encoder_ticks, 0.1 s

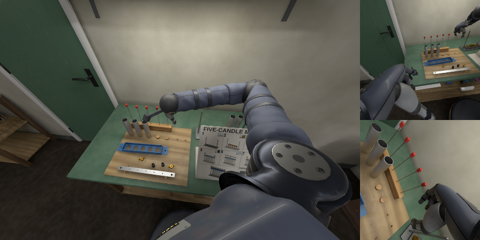R joints 77 55 -87 121 41 -94 72, 504 -268 224, -7 -27 -96, 98 -21 -1, 25, tips 15 19 124, 15 75 126, 6 43 74, -10 40 66, -22 39 59. L joints 2 66 21 111 107 -86 1, 401 341 332, -25 -43 -87, -87 50 0, 72, tips 15 12 123, 16 -105 124, 6 -43 74, -10 -40 66, -22 -39 60. Torso joints 759. Base. Head -35 47. Camera 116 -46 690, 56 -39 -73, -57 -82 0
2922,2672,1061,3430,2511,978,2873,25,15,19,124,15,75,126,6,43,74,-10,40,66,-22,39,59,2068,2794,2290,3313,3264,1066,2056,72,15,12,123,16,-105,124,6,-43,74,-10,-40,66,-22,-39,60,759,0,0,2048,1651,2582

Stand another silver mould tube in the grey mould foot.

2915,2583,1068,3346,2504,1003,2859,25,15,18,124,15,74,125,6,44,74,-10,40,66,-21,39,59,2068,2794,2290,3313,3265,1066,2056,72,15,12,123,16,-106,124,6,-43,74,-10,-40,66,-22,-39,60,759,0,0,2048,1651,2582
